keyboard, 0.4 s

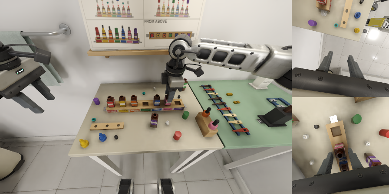R 105 312 320, 0 100 0, 4 0 -100, 42. L -312 222 197, 0 100 0, 5 0 -100, 43. Base. Head 0 45. Camera 394, 0 71 71, 100 0 0

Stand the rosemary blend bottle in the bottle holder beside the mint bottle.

R> d17 r44 s23 e3 j3
